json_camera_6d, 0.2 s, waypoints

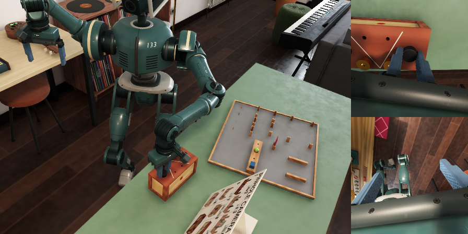R -464 -207 1078, -7 76 65, -99 -12 4, 110. L -44 200 1091, -7 76 65, -76 38 -53, 25. Base. Camera 976, 7 -75 -65
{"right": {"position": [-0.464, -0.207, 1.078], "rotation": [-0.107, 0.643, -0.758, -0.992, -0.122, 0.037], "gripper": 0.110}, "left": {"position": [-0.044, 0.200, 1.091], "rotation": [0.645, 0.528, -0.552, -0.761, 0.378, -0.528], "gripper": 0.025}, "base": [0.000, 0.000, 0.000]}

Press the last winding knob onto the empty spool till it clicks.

{"right": {"position": [-0.464, -0.204, 1.076], "rotation": [-0.107, 0.646, -0.756, -0.992, -0.122, 0.037], "gripper": 0.110}, "left": {"position": [-0.046, 0.216, 1.105], "rotation": [0.644, 0.534, -0.547, -0.762, 0.384, -0.521], "gripper": 0.000}, "base": [0.000, 0.000, 0.000]}
